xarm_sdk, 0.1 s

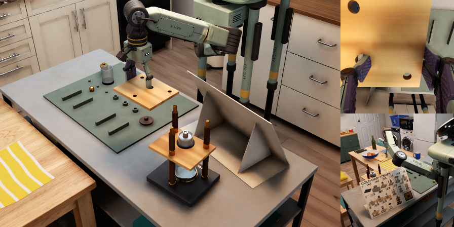R 728 131 1107, 0 -1 -100, 6 -100 1, 76. Base. Camera 1470 1071 1828, -56 -59 -58, -72 69 -1
arm.set_servo_cartesian([728.3, 131.1, 1107.5, 179.6, -0.1, 3.5])
arm.set_gripper_position(537)
base.move(0.0, 0.0, 0.0)

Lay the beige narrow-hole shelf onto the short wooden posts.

arm.set_servo_cartesian([730.5, 190.2, 1109.5, 180.3, 0.2, 4.0])
arm.set_gripper_position(476)
base.move(-0.2, 0.1, 0.0)
